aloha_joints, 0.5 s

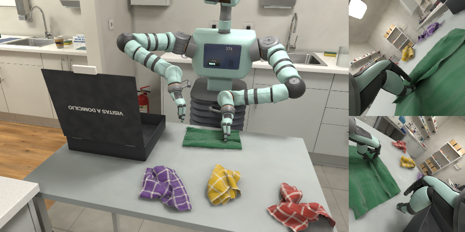R joints 87 69 -93 125 55 -56 90, 475 -143 93, 7 4 -100, 91 42 8, 14, tips 13 20 105, 13 58 105, 5 36 62. L joints 69 34 -88 112 43 -116 147, 487 54 19, 39 5 -92, -91 -11 -39, 5, tips 13 -26 104, 13 -50 105, 5 -37 62. Torso joints 251. Base. Camera 1502 36 598, -88 -18 -43, -20 98 1
[1.209, 0.594, -1.536, 1.962, 0.750, -2.032, 2.560, 0.06, 0.013, -0.026, 0.104, 0.013, -0.050, 0.105, 0.005, -0.037, 0.062, 1.523, 1.210, -1.628, 2.189, 0.952, -0.969, 1.563, 0.17, 0.013, 0.020, 0.105, 0.013, 0.058, 0.105, 0.005, 0.036, 0.062, 0.251, 0.000, 0.000, 0.000]

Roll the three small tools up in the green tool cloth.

[1.195, 0.581, -1.566, 1.963, 0.699, -2.071, 2.608, 0.00, 0.012, -0.033, 0.104, 0.014, -0.041, 0.104, 0.005, -0.037, 0.062, 1.523, 1.210, -1.628, 2.188, 0.951, -0.968, 1.562, 0.18, 0.012, 0.020, 0.104, 0.013, 0.058, 0.105, 0.005, 0.036, 0.061, 0.251, 0.000, 0.000, 0.000]
